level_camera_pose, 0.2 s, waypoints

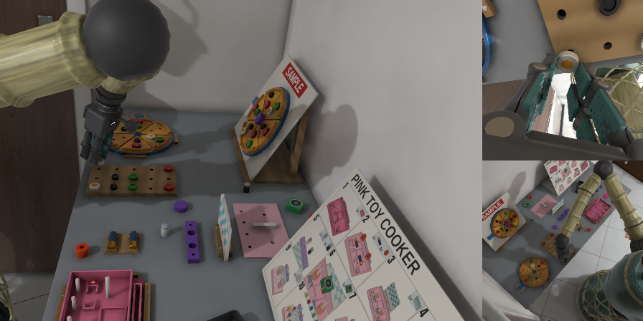R -321 626 1049, -28 95 11, -37 0 -93, 25. Camera 683, 6 50 86, 99 -11 0
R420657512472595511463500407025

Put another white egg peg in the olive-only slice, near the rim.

R419653522472596511463500407019
